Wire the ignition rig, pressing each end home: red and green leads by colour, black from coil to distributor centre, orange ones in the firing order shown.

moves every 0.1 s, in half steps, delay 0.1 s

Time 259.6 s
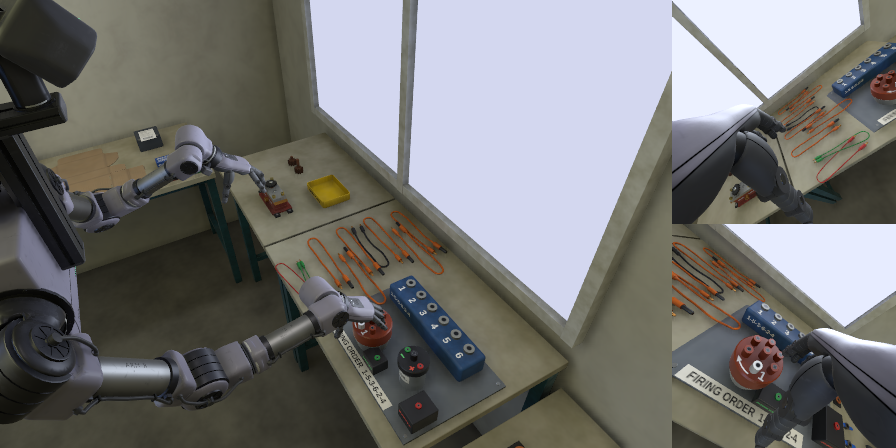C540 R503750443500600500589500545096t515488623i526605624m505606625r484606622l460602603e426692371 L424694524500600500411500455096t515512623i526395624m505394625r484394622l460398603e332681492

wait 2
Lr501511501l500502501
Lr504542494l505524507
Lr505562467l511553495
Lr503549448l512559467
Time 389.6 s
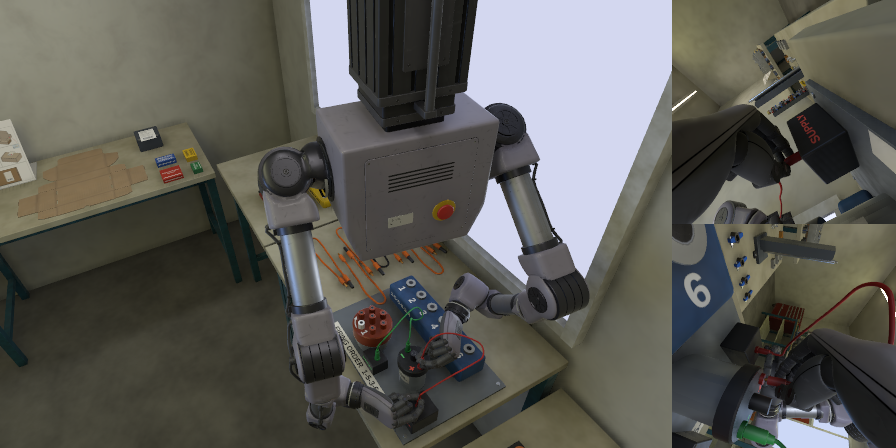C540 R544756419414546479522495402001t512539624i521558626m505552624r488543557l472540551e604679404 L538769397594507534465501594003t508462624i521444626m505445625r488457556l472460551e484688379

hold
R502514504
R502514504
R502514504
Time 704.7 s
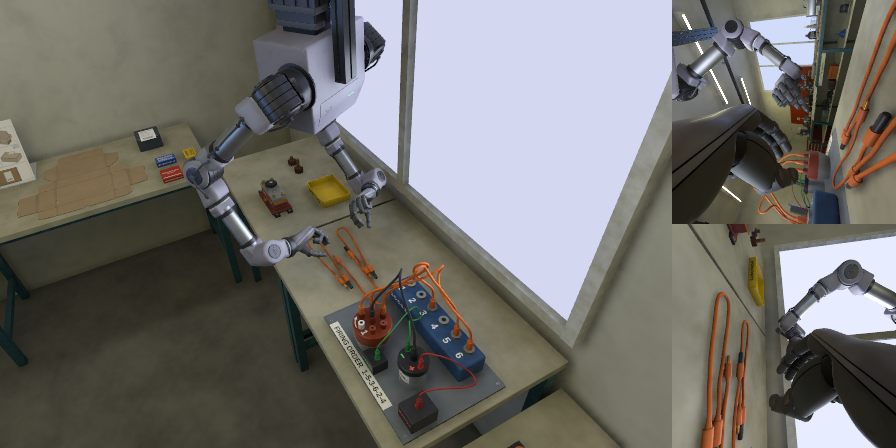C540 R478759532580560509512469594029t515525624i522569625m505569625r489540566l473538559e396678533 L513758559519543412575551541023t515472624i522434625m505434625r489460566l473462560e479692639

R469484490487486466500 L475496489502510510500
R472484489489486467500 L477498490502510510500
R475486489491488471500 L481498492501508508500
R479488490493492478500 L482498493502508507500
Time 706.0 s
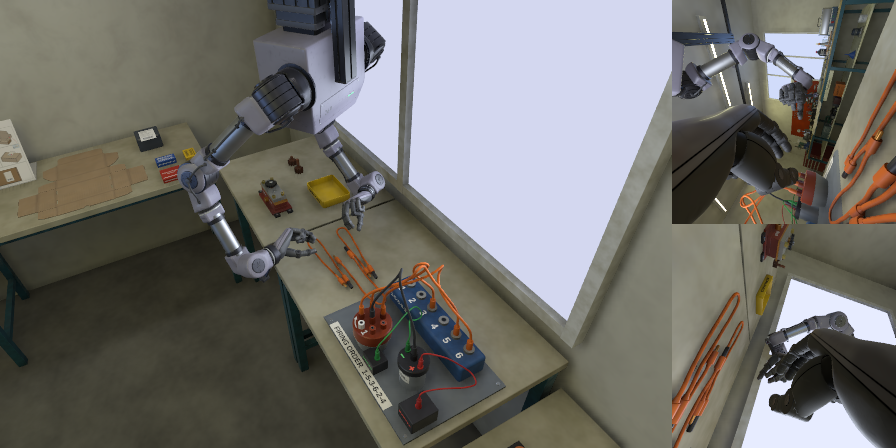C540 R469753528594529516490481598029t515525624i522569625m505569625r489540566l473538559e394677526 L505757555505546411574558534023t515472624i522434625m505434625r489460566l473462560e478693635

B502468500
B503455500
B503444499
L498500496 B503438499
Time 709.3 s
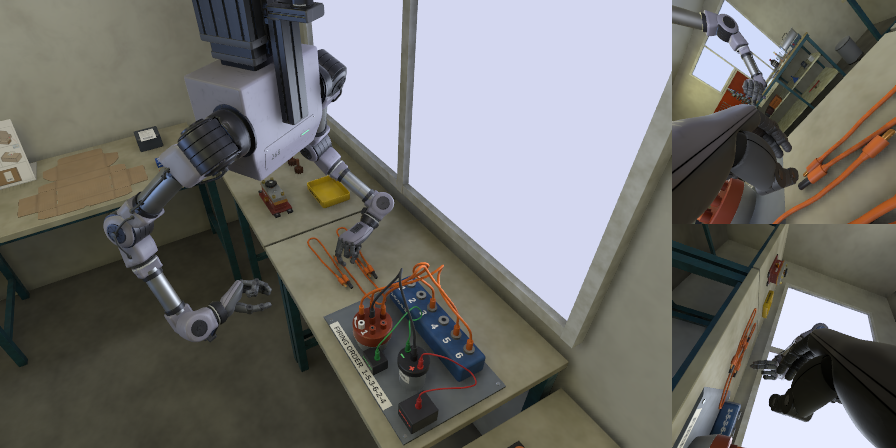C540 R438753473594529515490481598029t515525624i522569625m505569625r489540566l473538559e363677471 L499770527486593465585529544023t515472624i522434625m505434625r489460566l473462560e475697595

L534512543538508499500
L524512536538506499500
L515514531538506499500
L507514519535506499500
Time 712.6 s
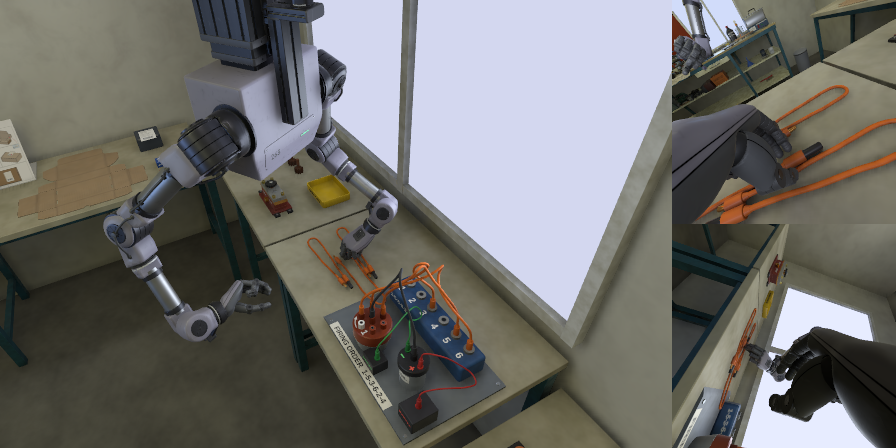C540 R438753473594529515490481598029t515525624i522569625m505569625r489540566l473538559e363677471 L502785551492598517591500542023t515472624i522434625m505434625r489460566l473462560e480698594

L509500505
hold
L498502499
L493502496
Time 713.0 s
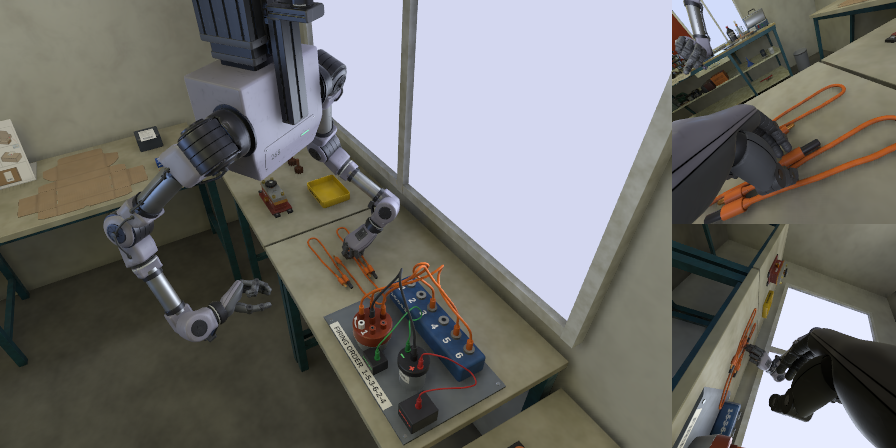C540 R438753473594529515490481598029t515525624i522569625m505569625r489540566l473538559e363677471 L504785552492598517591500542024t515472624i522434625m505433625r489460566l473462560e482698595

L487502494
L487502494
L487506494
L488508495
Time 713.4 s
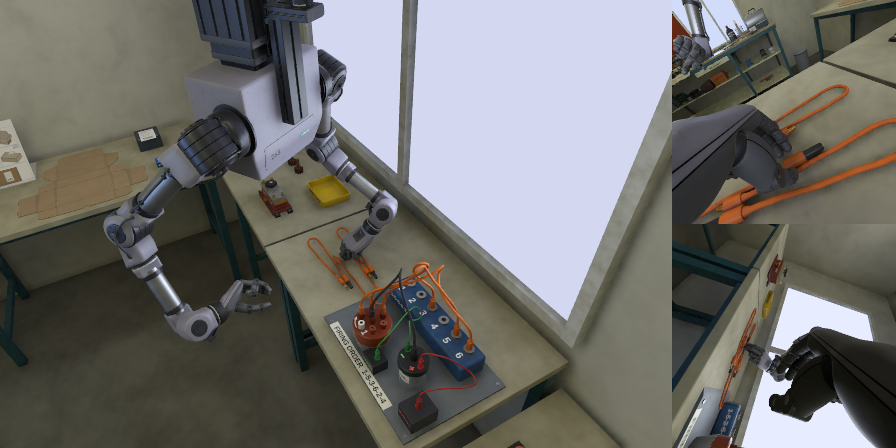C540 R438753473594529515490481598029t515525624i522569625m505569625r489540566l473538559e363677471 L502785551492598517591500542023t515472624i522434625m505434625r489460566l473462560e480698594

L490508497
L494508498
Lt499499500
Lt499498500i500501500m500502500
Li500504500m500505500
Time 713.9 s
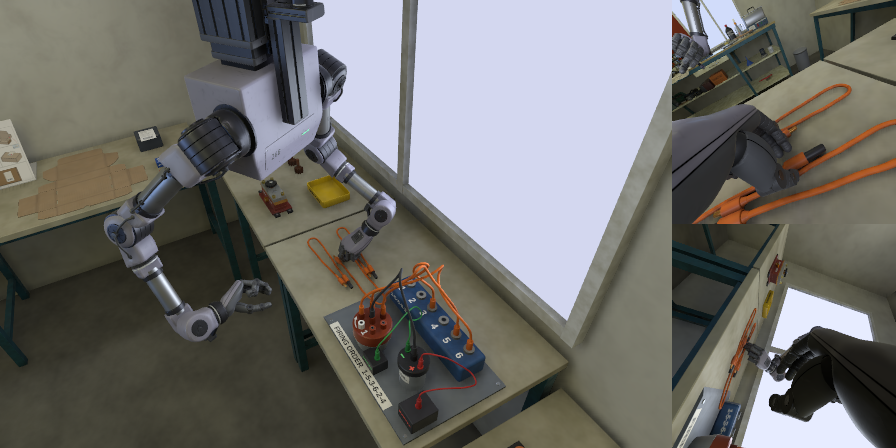C540 R438753473594529515490481598029t515525624i522569625m505569625r489540566l473538559e363677471 L500786550493598518591499542025t516474625i522434625m505434625r489460566l473462560e479698593

Lt499499500i500504500m500505500
Li500505500m500505500
Li500505500m500505500
Li500505500m500505500
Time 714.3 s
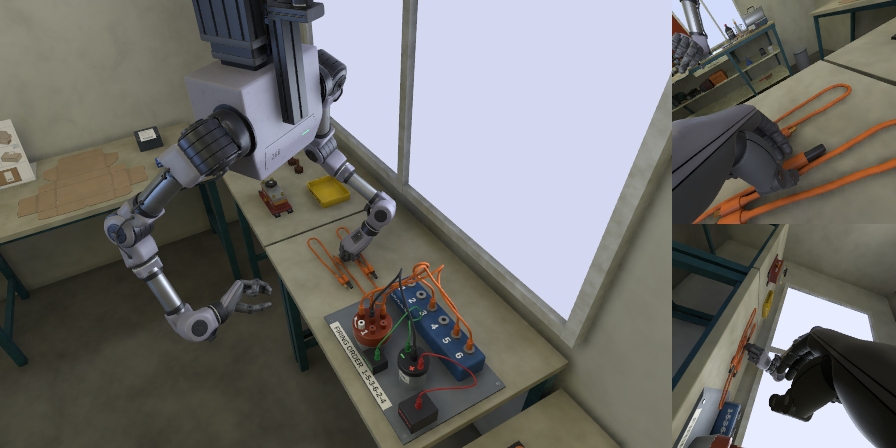C540 R438753473594529515490481598029t515525624i522569625m505569625r489540566l473538559e363677471 L500786550493598518591499542020t516474625i522438625m505439625r489460566l473462560e479698593

Li500505500m500506500
Li500505500m500506500
Li500505500m500506500
Li499506500m500501500
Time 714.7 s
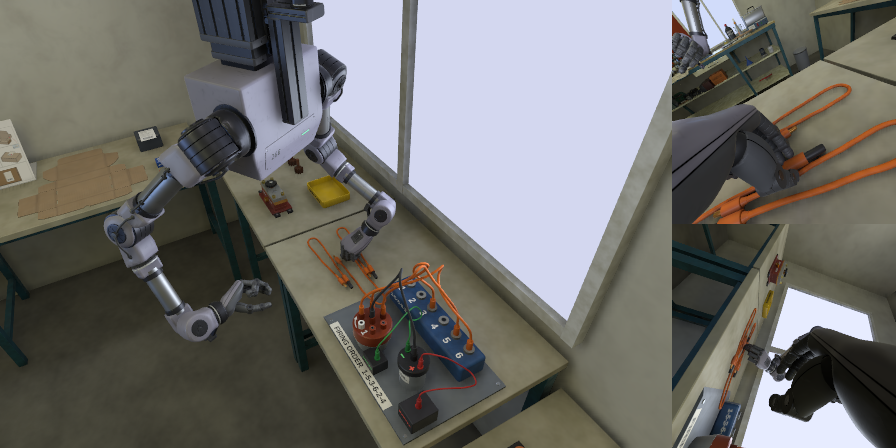C540 R438753473594529515490481598029t515525624i522569625m505569625r489540566l473538559e363677471 L500786550493598518591499542014t516474625i521444625m505446626r489460566l473462560e479698593

Lt500491499i500504499m500504498
Lt501477493i499510495m500511494r500500497l500500498
Lt503464487i499517492m500517491
Lt503461484i499519491m500517490r500500497l500500497
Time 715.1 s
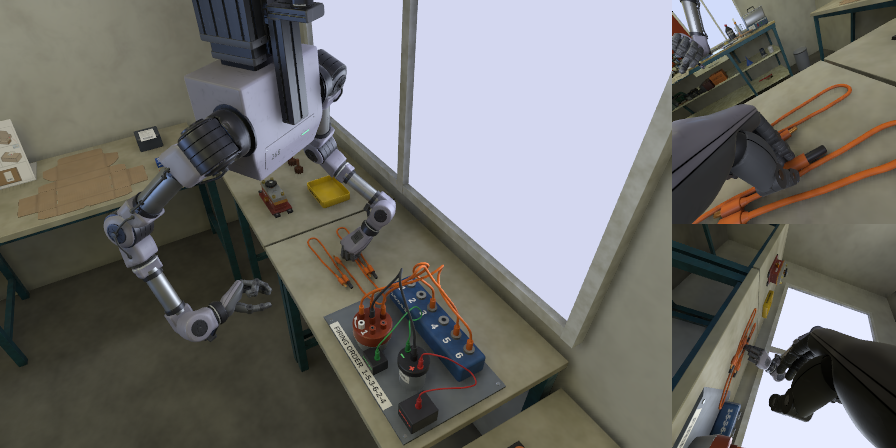C540 R438753473594529515490481598029t515525624i522569625m505569625r489540566l473538559e363677471 L500786550493598518591499542010t516474625i521448626m505449625r489460566l473462559e479698593

Lr500500497
Lt503461483m500517490r500500497l500500498
Li498519491r500500497l500500498
Li498520491m500518490r500500497l500500498
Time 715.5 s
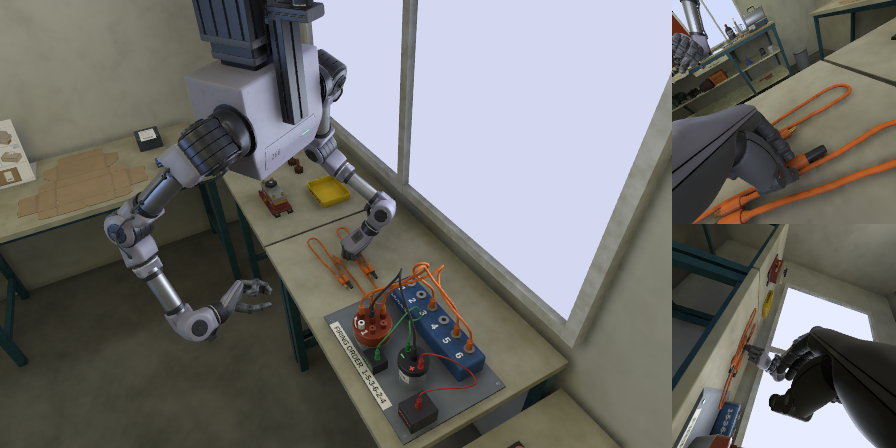C540 R438753473594529515490481598029t515525624i522569625m505569625r489540566l473538559e363677471 L500786550493598518591499542008t516472625i521448626m505450625r489460561l473462556e479698593

hold
Lt504460483m500518489r500499497l500499498
hold
L494506500
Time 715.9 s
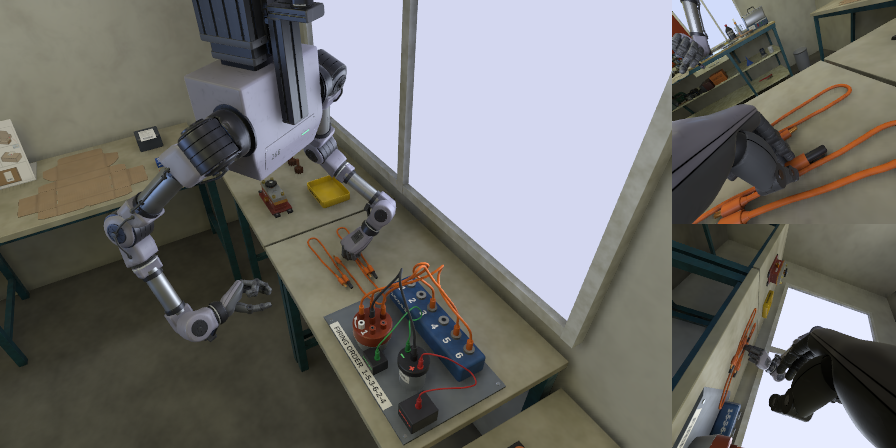C540 R438753473594529515490481598029t515525624i522569625m505569625r489540566l473538559e363677471 L500786550493598518591499542008t516472625i521449626m505451625r488459558l473462554e479698593

L491496498i498521491m500519489r500499499l500499498
L487486494
L481486492t503463485i498520491m500518489r500498499
L479494490t502469490i499515494m500514492l500499499
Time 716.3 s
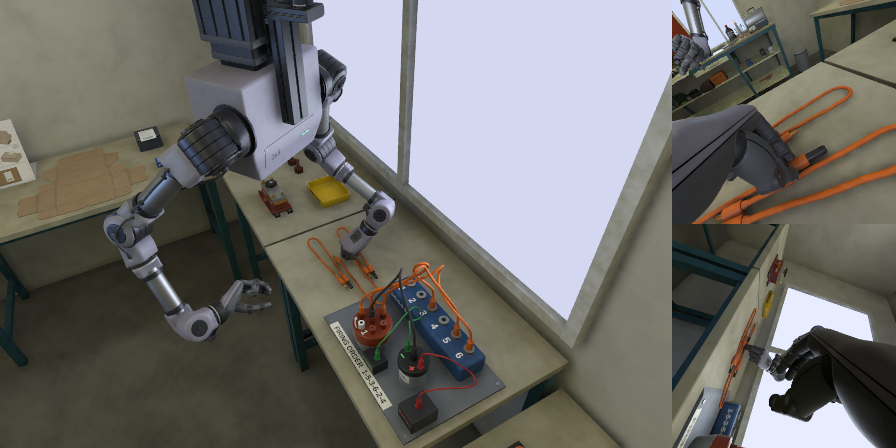C540 R438753473594529515490481598029t515525624i522569625m505569625r489540566l473538559e363677471 L499785549492598518591499542007t516472625i521450626m505451626r488458556l472461552e477698594

L481506492t502477493i499509496m500512493
L487518494t502485496i499507497m500504498r500501501l500500501
L493520499t502485495m500505497r500501502
Lt502486495i499507497m500502497r500501503l500501502
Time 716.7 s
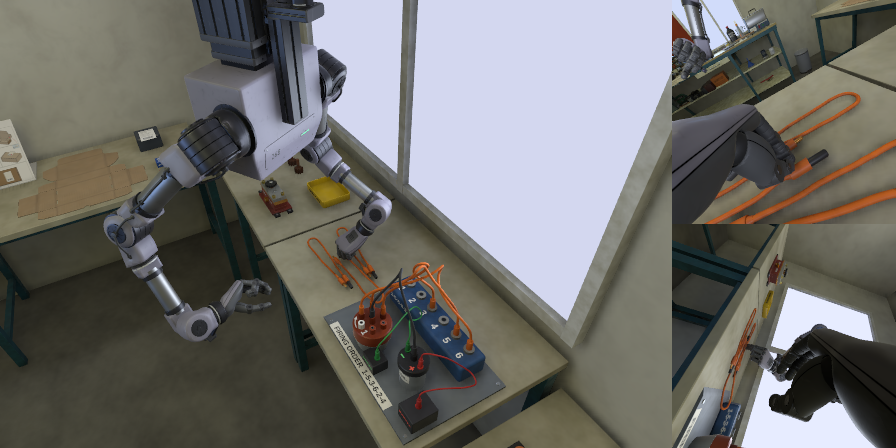C540 R438753473594529515490481598029t515525624i522569625m505569625r489540566l473538559e363677471 L495783547492598517591500542000t515460623i520452625m505456624r488457556l472460551e474698593

Lt501486494i499509496m500503496r500501502
Lt502484493m500504496
Lt502482493i499509496
Lt503481493i499509496m500505497
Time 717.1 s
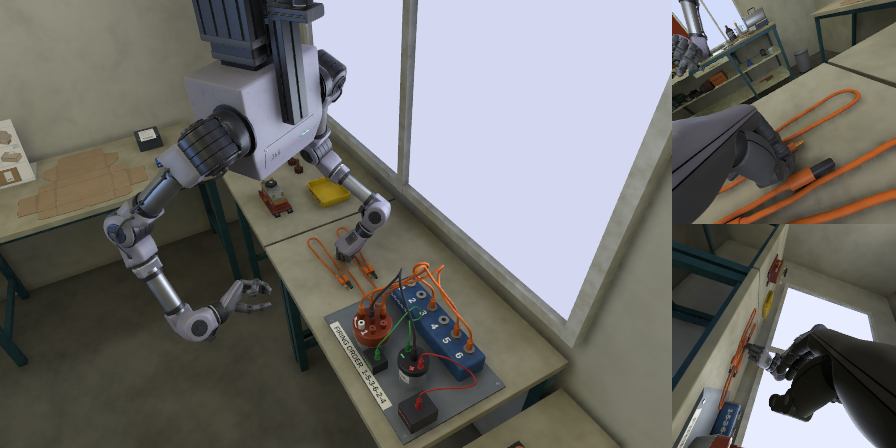C540 R438753473594529515490481598029t515525624i522569625m505569625r489540566l473538559e363677471 L495786548492598518591500542000t515460623i520453625m505455623r488458558l472461553e475698592

Lt502487494i500502498m500501498r500500501l500500501
Lt501500498i501492500m500490501r500501504l500501504
L500498500t499513501i501484501m500481502r500501506l500501505
Lt499517502i502483501m500480503r500501506l500501505
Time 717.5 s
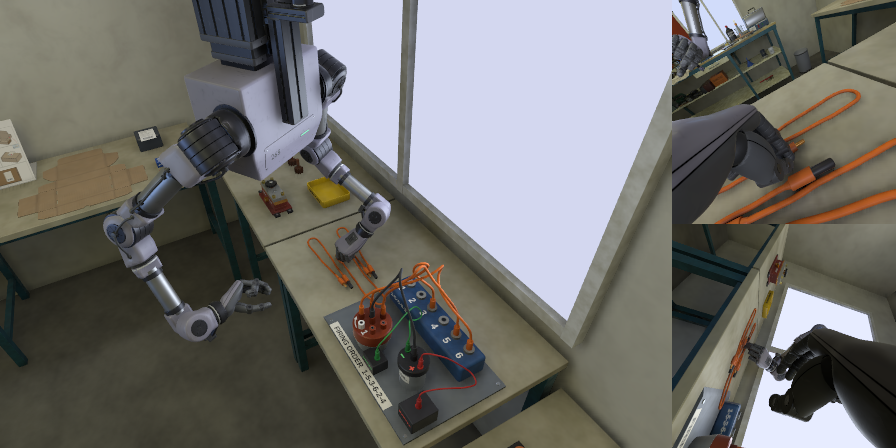C540 R438753473594529515490481598029t515525624i522569625m505569625r489540566l473538559e363677471 L495786548492598517591500542000t515458622i521448625m505452623r488459560l473461554e475698592

L502488494502500501500
L508474488504500501500t500507501i500495500
L515466476509498502500m500498500
L520466470512498505500t500500501
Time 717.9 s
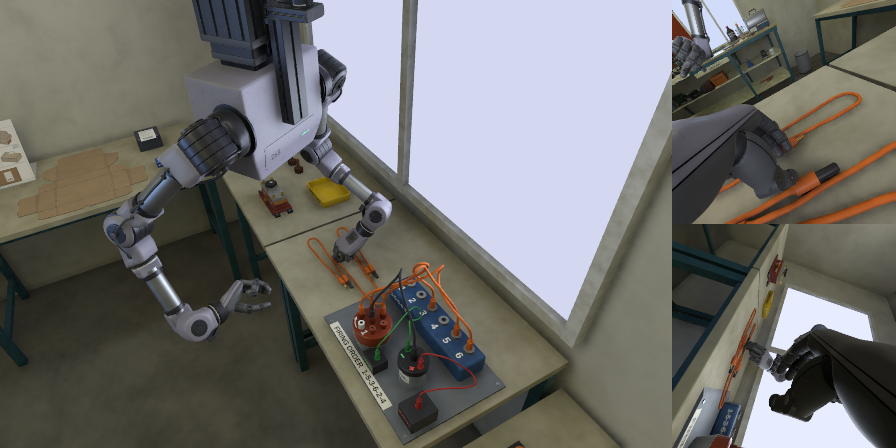C540 R438753473594529515490481598029t515525624i522569625m505569625r489540566l473538559e363677471 L495784547492598518591500542026t514473624i522432626m505433626r489460566l473462559e475698592

L521474466512498505500t500499500i500501499
L519482472512498505500m500501500
L513490482
L507496492
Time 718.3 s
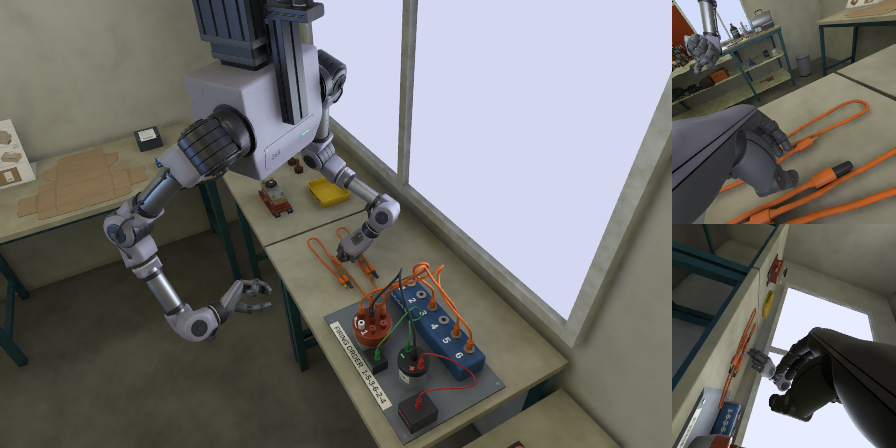C540 R438753473594529515490481598029t515525624i522569625m505569625r489540566l473538559e363677471 L500777541489596526590499544027t515474624i522433625m505432625r489460566l473462559e478701586

hold
hold
hold
R502500501500500503500t500502500i500497500m500497500 L503494497497492503500t500501500i500498500m500498500
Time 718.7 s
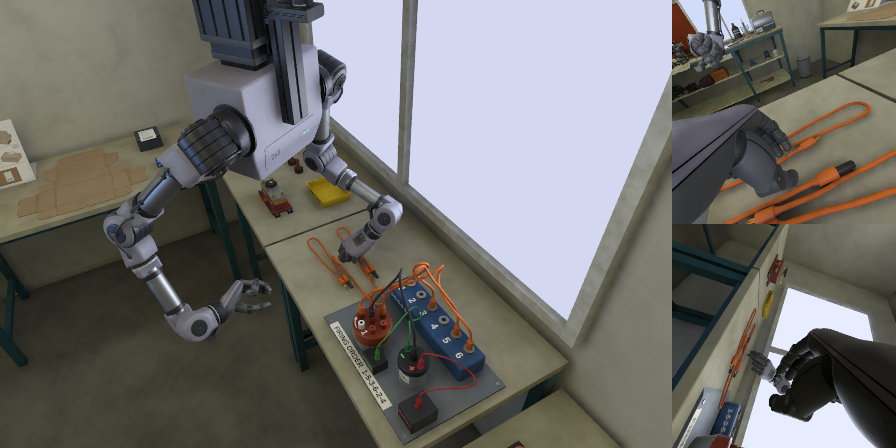C540 R438753473594529515490481598029t515525624i522569625m505569625r489540566l473538559e363677471 L500777540488595527590499544026t515474624i522433625m505433625r489460566l473462559e478702585

R505498504501500508500t500506499i500497499m500497499 L505488494495484506500
R506498505501500511500t500501500i500499500m500499500 L511480493492476509500
R509496505501500514500t500504500i500498500m500498500 L512474492490472512500
R509496505500500516500t501509498i500495499m500495499r500500498l500500498 L513470490488468514500
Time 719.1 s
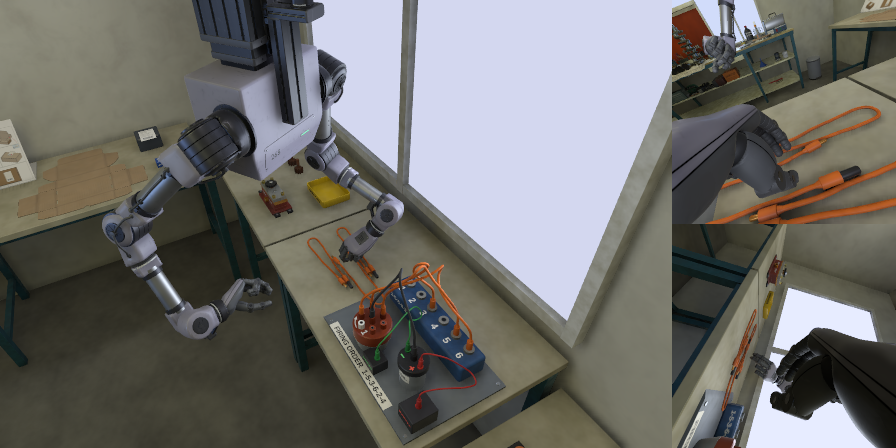C540 R438753474593534515491481598023t515529624i522566625m505566625r489540566l473538559e362676472 L501774539482596523585504552029t514475624i522431625m505431625r489460566l473462559e480701587

R509494508500500516500t500501500i500499500m500499500r500501500l500500501 L515468489487466515500
R508496507501500517500t500496501m500502501r500500501l500500501 L515468489487466515500
R508496507501500517500i500503501m500503501r500500501 L516466490487466515500
R509496505500502516500 L516466490488464516500
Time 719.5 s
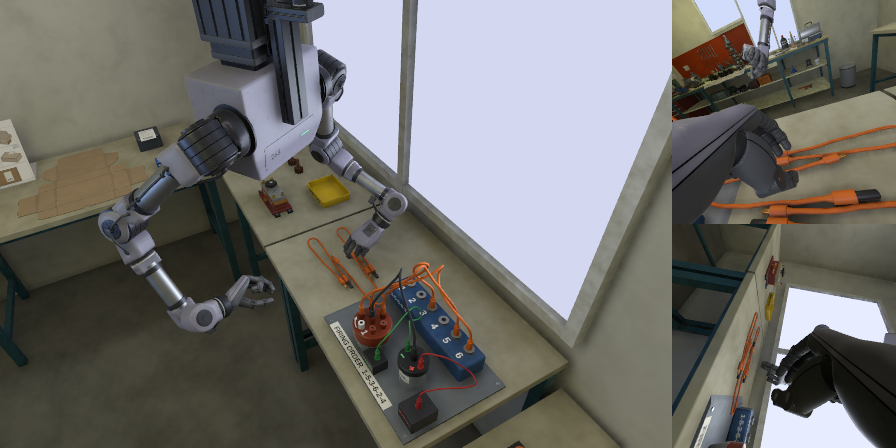C540 R440752475588544516493479598019t515531624i522565625m505565625r489540566l473538560e360673472 L504768536468595509570517570029t514475624i522431625m505431625r489460566l473462559e484699594

R508494507500502516500 L515468492490464518500
R506494508498502517500 L515468492490464518500
R506494505498502517500 L516466490488466516500
R506496505500502516500 L515466492488468516500
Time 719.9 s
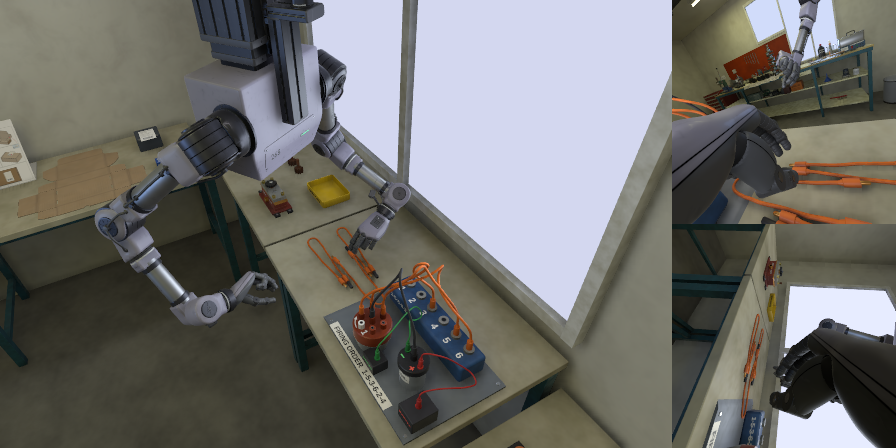C540 R441751476583555514497479598023t515528625i522566625m505566626r489540566l473538560e359671472 L507761534457590492547530583029t514475624i522431625m505431625r489460566l473462559e485696600

R506494505500502516500 L515466492487466518500
R505494507500502516500 L518468492490466518500
R506494505500502516500 L516468493490466518500
R506494505500502513500 L518468492489466519500
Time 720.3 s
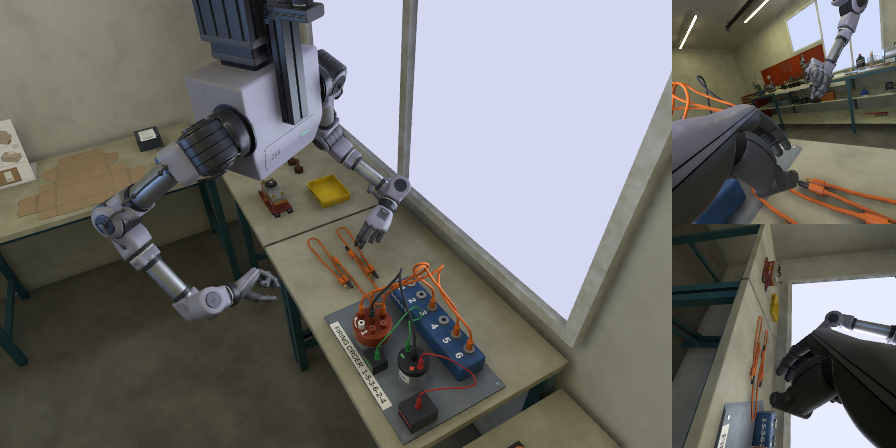C540 R442751477576564513501480598023t515528625i522566625m505566626r489540566l473538560e357669472 L510753531450583474522541588029t514475624i522431625m505431625r489460566l473462559e484693605

R506494505498502514500 L516468493489466519500
R505494507498502514500 L516470493490466518500
R506494505498504514500 L516468493490466518500
R503494505501504514500 L516468493489466519500
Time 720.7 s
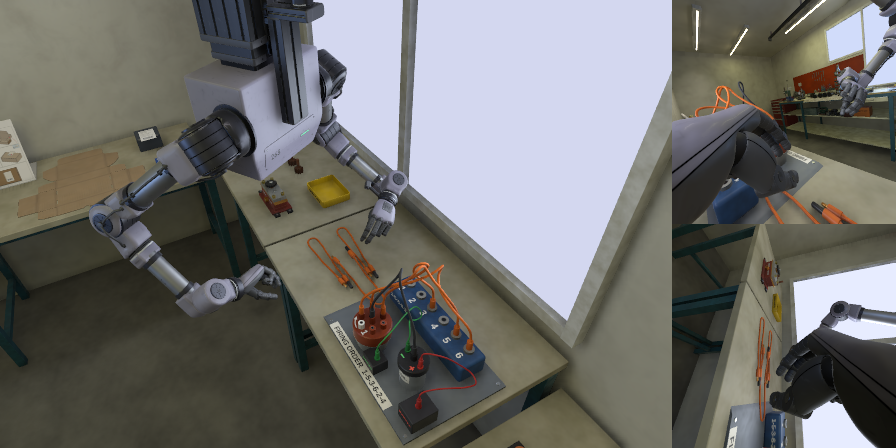C540 R443750478569571511504481598023t515528625i522566625m505566626r489540566l473538560e357668472 L513746529448573456495549587029t514475624i522431625m505431625r489460566l473462559e481690608

R503494505500504516500 L518468492487466521500
R503494505498502514500 L518470492489466519500
R503492505497502513500 L518470494489468519500
R502492504498504514500 L517468496489468519500
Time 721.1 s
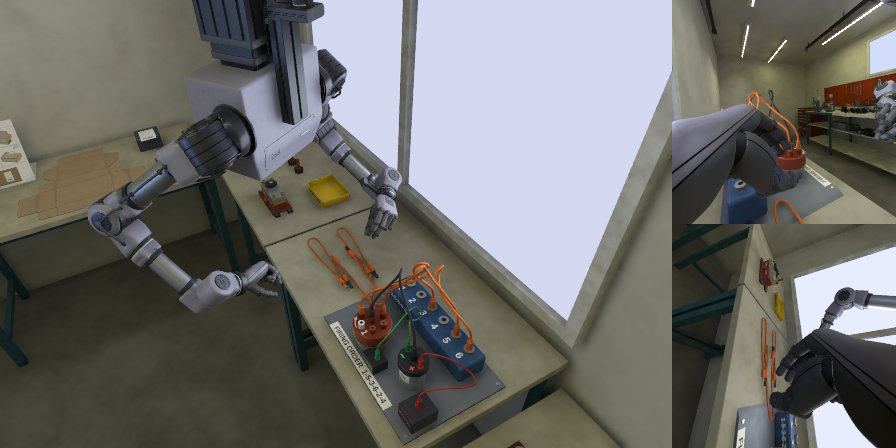C540 R444749479563578509508482598023t515528625i522566625m505566626r489540566l473538560e356668472 L517740527451564441471553580029t514475624i522431625m505431625r489460566l473462559e476687611

R502494504498504514500 L518470494487466521500
R502494504500504513500 L518470494487466521500
R503492505498504511500 L518470494489468522500
R502492504498504511500 L520470496489468519500
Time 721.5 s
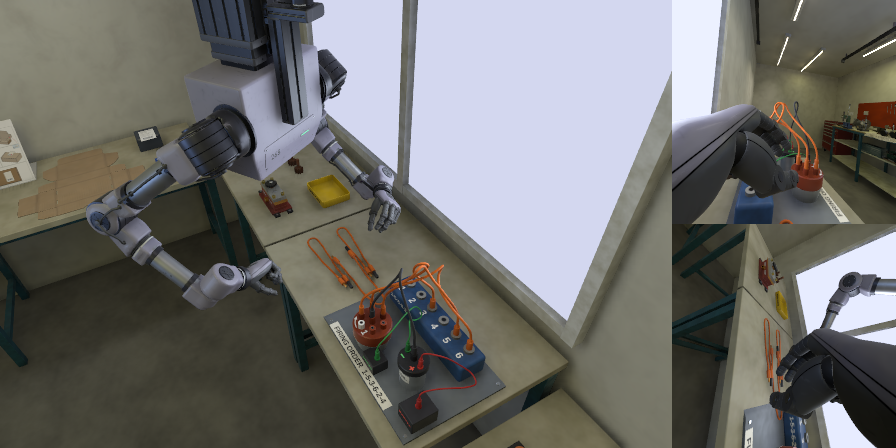C540 R444748480554584506513485598023t515528625i522566625m505566626r489540566l473538560e356667472 L521733525459550423443552564029t514475624i522431625m505431625r489460566l473462559e470685612

R502492504497504513500 L518470497487468521500
R500494503498506514500 L518470497487468521500
R502494504500506513500 L518470497487468521500
R502494504498504511500 L518472497487468521500
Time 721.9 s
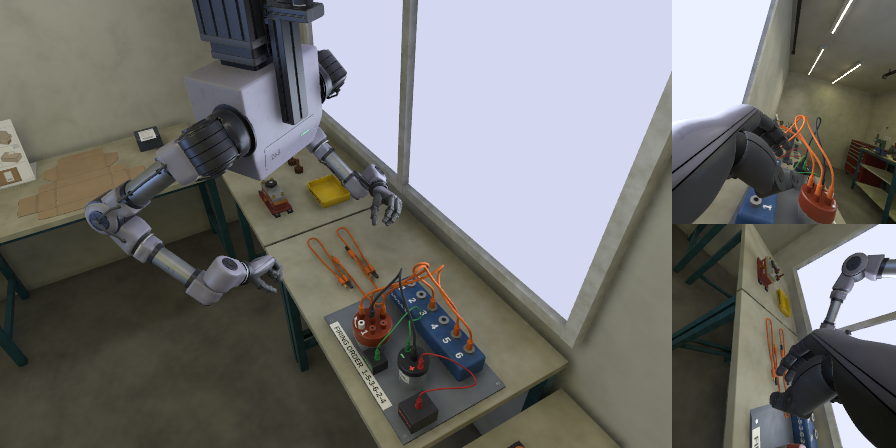C540 R444746481546589502517488598023t515528625i522566625m505566626r489540566l473538560e355666472 L526726524471538412424547545029t514475624i522431625m505431625r489460566l473462559e462683611

R500492503497504513500 L518470497485468521500
R499492504497506513500 L520470498486468520500
R499492504498506514500 L521470500486468522500
R500490506500506513500 L521472500486470522500
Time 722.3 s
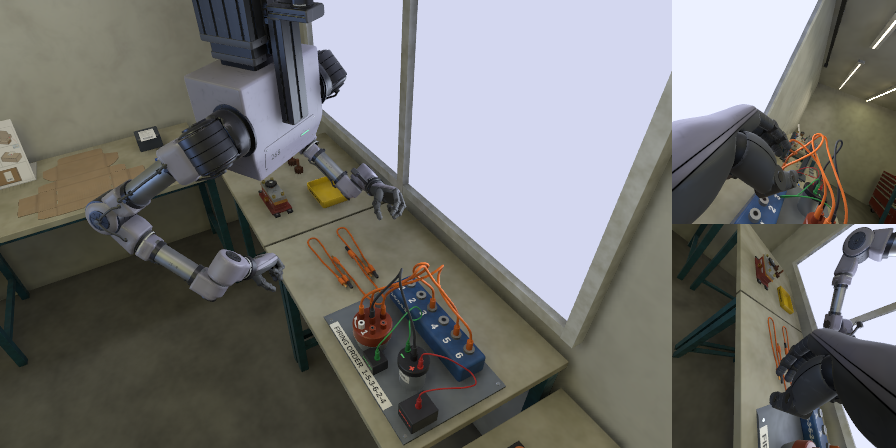C540 R444745482538592499522492597023t515528625i522566625m505566626r489540566l473538560e355666472 L530719523487526404410538522029t514475624i522431625m505431625r489460566l473462559e454681608

R500490503497506513500 L523470501485470521500
R499492502497506513500 L523472501486470520500
R497492503497506513500 L520474504486472520500
R499492502497506510500 L519476503487476518500
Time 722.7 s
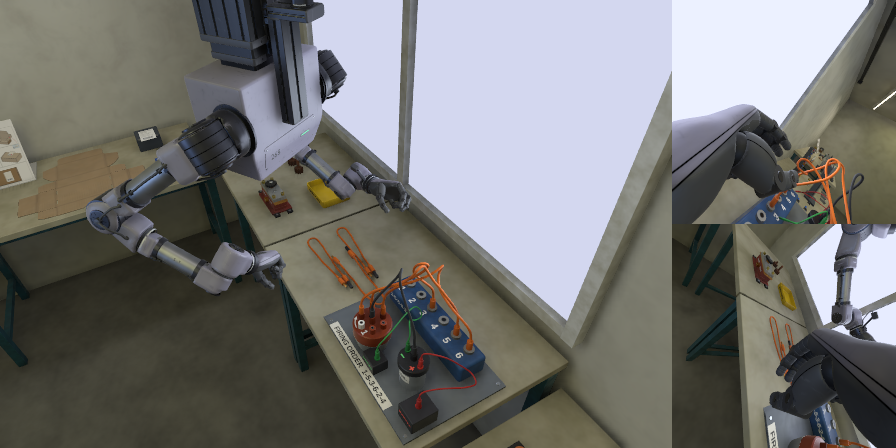C540 R443744482529596496527496596023t515528625i522566625m505566626r489540566l473538560e355666473 L536713524505515401403524499029t514475624i522431625m505431625r489460566l473462559e445680602

R499492502498506509500 L517478502488480514500
R499496502499504507500 L514484502491484511500
R500496500499502504500 L511488502493488508500
R500498500497502503500 L506494502496494505500
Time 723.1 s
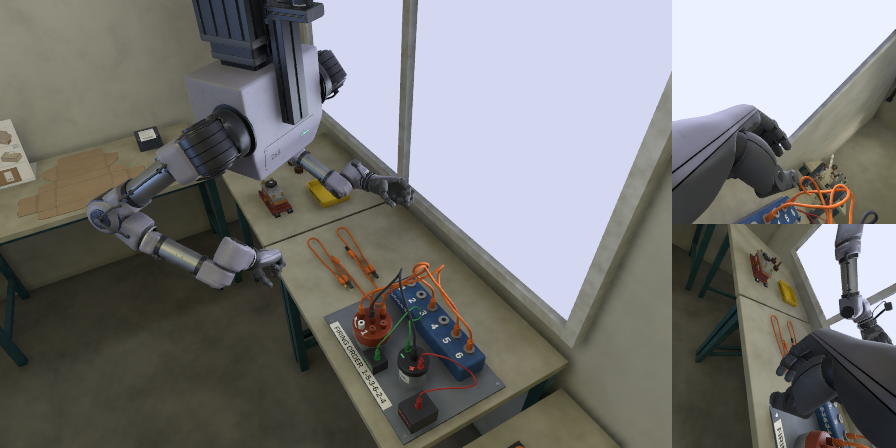C540 R442742482523597493530499595023t515528625i522566625m505566626r489540566l473538560e356666474 L539709524517509402402514484029t514475624i522431625m505431625r489460566l473462559e440680596

hold
L500500500
hold
hold
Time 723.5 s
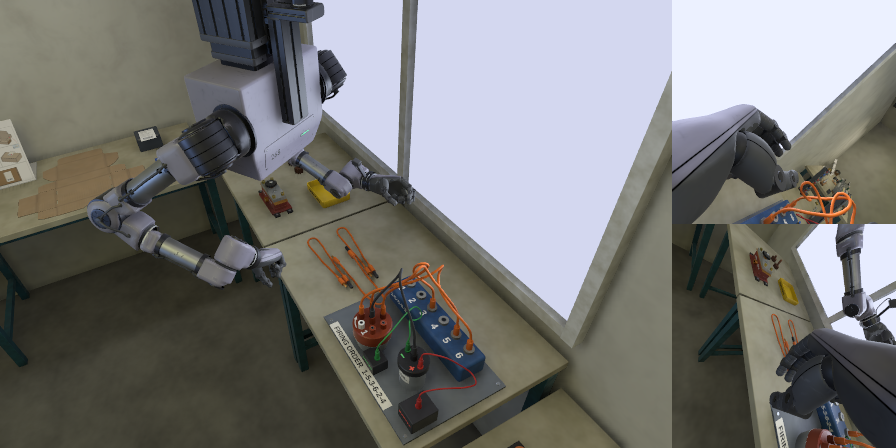C540 R442742482521597492532501595023t515528625i522566625m505566626r489540566l473538560e356666474 L541707525520507402403511480029t514475624i522431625m505431625r489460566l473462559e439680595

hold
B500500501
B500500504
B501500509
B501500514
B501500519
